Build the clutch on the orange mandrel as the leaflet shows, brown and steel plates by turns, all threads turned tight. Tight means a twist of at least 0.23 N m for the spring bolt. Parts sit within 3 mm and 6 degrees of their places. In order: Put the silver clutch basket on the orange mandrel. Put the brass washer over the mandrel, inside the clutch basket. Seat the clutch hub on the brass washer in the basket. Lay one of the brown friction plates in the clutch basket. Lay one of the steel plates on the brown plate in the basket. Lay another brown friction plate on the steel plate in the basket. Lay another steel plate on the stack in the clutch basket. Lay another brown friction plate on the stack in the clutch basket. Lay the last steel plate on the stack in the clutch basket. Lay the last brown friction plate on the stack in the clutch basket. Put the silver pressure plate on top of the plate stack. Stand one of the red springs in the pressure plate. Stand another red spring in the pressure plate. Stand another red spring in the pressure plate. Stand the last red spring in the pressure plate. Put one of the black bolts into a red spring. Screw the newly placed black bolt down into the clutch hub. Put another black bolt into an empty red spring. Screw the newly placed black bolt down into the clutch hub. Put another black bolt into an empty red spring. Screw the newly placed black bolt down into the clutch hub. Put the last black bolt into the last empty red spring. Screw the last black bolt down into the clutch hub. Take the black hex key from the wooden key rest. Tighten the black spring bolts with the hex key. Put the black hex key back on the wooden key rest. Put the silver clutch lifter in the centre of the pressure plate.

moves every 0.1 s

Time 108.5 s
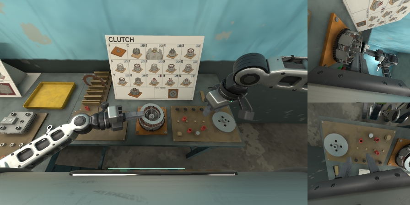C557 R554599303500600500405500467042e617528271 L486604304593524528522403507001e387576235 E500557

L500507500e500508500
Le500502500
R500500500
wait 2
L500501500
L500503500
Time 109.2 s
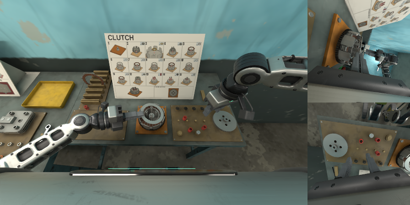C557 R554599303500600500405500468042e617529271 L486604304593524528522403507001e387576235 E500557

L500505500e508508493
L500506500e512511489
L500505500e510508491
L500503500e506505495
hold
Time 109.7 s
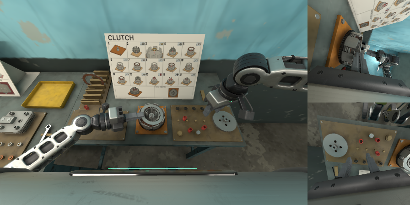C557 R554599303500600500405500467042e617529271 L486606304593523528522403507001e392580231 E500557

hold
hold
L500500500501500500510
L500500500501500500508
hold
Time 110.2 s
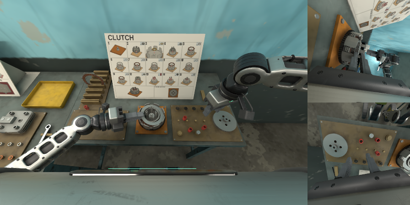C557 R554599303500600500405500467042e617529271 L486606304593523529522403506008e392580231 E500557

hold
L499500500
L497499499
L494498498e501499493
L491496497e502500489
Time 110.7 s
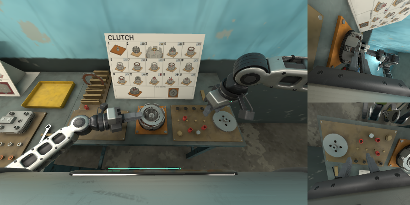C557 R554599303500600500405500468042e617529271 L484606303593523529522403506008e392580230 E500557

L488495498499499501500e498497491
L485495502497498502500
L483495508494495504513
L482495514491492506500
L481495518490491507500
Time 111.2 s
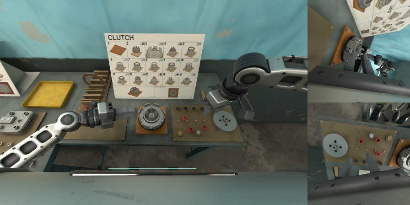C557 R554599303500600500405500467042e617529271 L475603307588533534528406519021e386574230 E500557

L480495519489490508500
L479495519488489509500
L479494520488489509500
L479494520489489508500
L479495519489489508500
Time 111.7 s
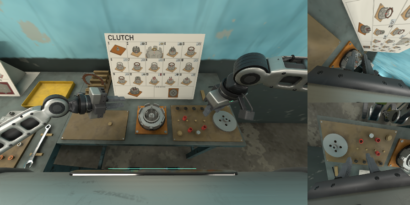C557 R554599303500600500405500467042e617529271 L463600318573555541537418544021e378565239 E500557

L479495519488489508500
L478495519488489509500
L478495519488489509500
L478495518488489508500
L479495518488489508500
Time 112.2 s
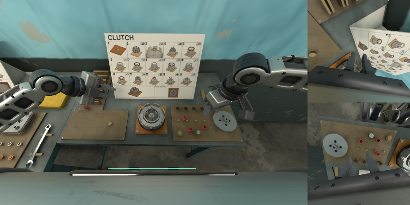C557 R554599303500600500405500467042e617529271 L451597328554575539537437569021e378563248 E500557

L479495518489489509500
L478494518489489509500
L479494517488489509500
L479494517488489509500
L478494517489490509500
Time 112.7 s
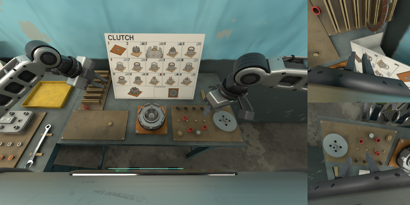C557 R554599303500600500405500467042e617529271 L439593338532590530529460587021e382562262 E500557

L478493516489490508500
L479493516489489508500
L479493516488489509500
L478493516488489509500
L478493516489490509500
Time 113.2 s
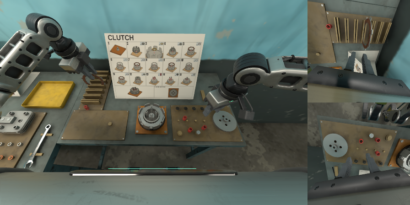C557 R554599303500600500405500467042e617529271 L427590347512598513514485598021e388558277 E500557

L479493516489490509500
L481493515490491508500
L484494513493493506500e509483519
L487496510496495504500e503484511
L491498507
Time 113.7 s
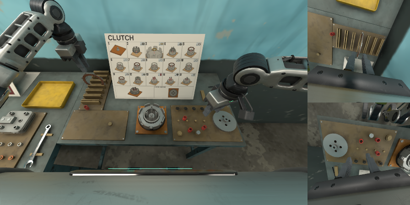C557 R554599303500600500405500468042e617529271 L418587354500600500502500600021e394550288 E500557

L496500504
L499500502500500500500
hold
hold
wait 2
L500502500
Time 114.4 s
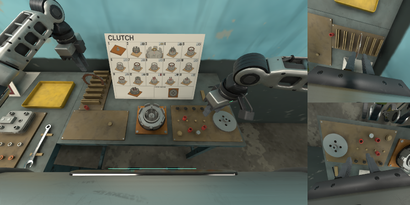C557 R554599303500600500405500467042e617529271 L418587355500600500502500600021e395550289 E500557

L500506500
L501512500
L501516500
L500518500
L500517500
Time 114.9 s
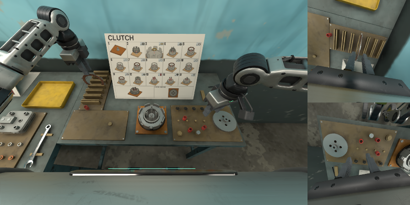C557 R554599303500600500405500467042e617529271 L418594355500600500502500600021e395552288 E500557

L500512500
L500507500
L500503500
hold
L500500500
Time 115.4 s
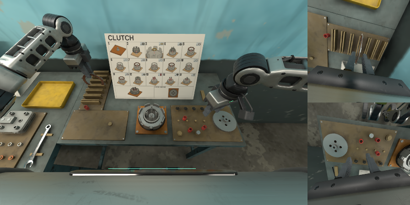C557 R554599303500600500405500467042e617529271 L418597355500600500502500600021e395554287 E500557

L500500500500500500480
hold
hold
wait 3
L500495500
L500489500
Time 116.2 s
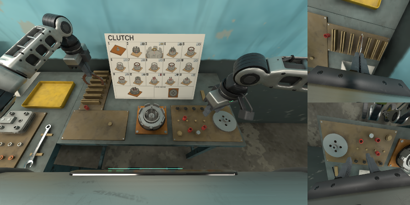C557 R554599303500600500405500467042e617529271 L418597355500600500502500600002e395553287 E500557

L501481497501501500500
L504477493503502498500
L509479487506505496500
L513485481508508494500
L518491478510509492500
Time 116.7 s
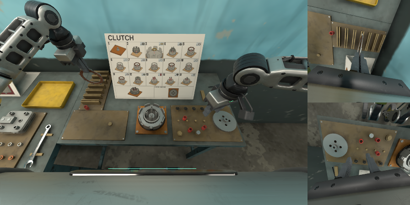C557 R554599303500600500405500467042e617529271 L422586349506599509509491599002e389552282 E500557

L521495477511510491500
L523498477511510491500
L523499478512510492500
L523499478512510492500
L524498477512511491500
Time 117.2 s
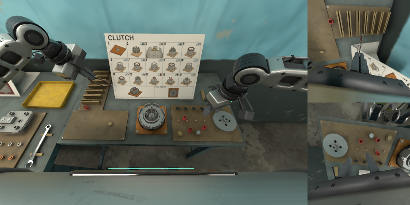C557 R554599303500600500405500467042e617529271 L434585337524593528524466591002e380554266 E500557

L524498477512511491500
L524499477511510491500
L524500479511510492500
L525501481512510492500
L526503484512510491500
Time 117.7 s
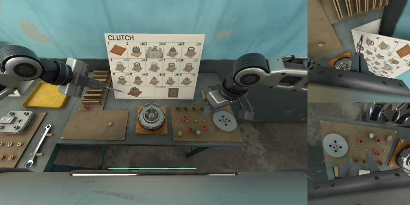C557 R554599303500600500405500468042e617529271 L447584325545579541533443575002e373551251 E500557

L526505486512510491500
L526505486512510492500
L526505486512510492500
L526505486512511491500
L526505486512510491500
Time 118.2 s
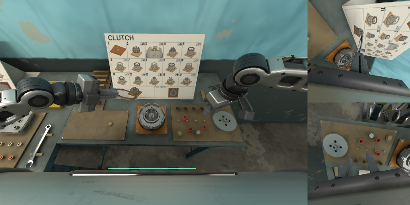C557 R554599303500600500405500468042e617529271 L462587317566560546535422552002e372552244 E500557

L526505486512510492500
L526505485512510492500
L525505485512510492500
L525505485512510492500
L523505486511509492500
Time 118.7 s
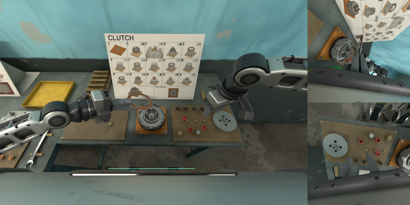C557 R554599303500600500405500467042e617529271 L476590309582538543529408527002e375558241 E500557

L520505488509508493500
L517505490508507495500e507512502
L515507491507506496500e513524489
L512509491506505496500e516527483
L507508495504503498500e512520486
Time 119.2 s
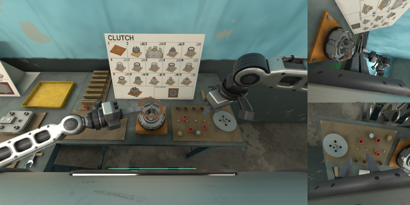C557 R554599303500600500405500467042e617529271 L485594303590523537521403510002e380567239 E500557

L503505498
L500503499501501500500
hold
L500500500
hold
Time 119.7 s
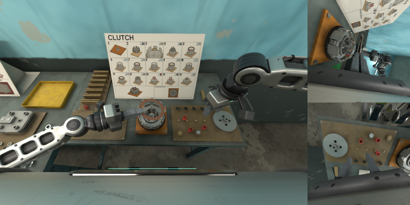C557 R554599303500600500405500467042e617529271 L486595302591522536520402508002e382570237 E500557

hold
L500503500
L500508500e507508492
L500514500e513515486
L500518500e516518483
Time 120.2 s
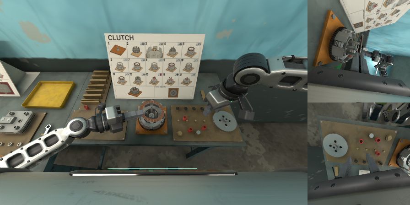C557 R554599303500600500405500468042e617529271 L486600302591522536520402508002e385573234 E500557

L500519500e517517484
L500516500e516514486
L500511500e513510489
L500506500e508506493
L500503500e504503497
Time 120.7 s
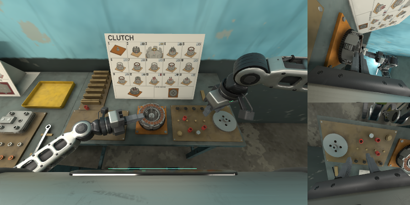C557 R554599303500600500405500468042e617529271 L486606302591522536520402508002e392580227 E500557

L500501500
hold
hold
L500500500500500500510
L500500500500500500507
hold
